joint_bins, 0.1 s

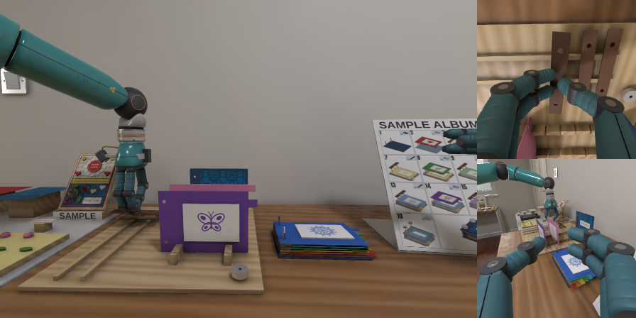R joints 90 22 1 28 108 -99 4, 637 -15 213, -21 98 1, 98 21 0, 26, tips 0 -22 146, 12 21 147, -12 21 147. L joints 93 101 -86 82 -74 72 31, 470 564 63, 1 0 -100, 86 51 1, 3, tips 0 10 144, 12 -10 146, -12 -10 146. Torso joints 401. Base. Head 36 4. Camera 173 53 214, 81 58 -8, 58 -81 0

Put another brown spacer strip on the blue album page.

128 128 128 127 128 128 128 54 128 128 128 128 128 128 128 128 128 133 129 133 129 127 138 116 0 128 128 128 128 128 128 128 128 128 128 128 128 128 128 128
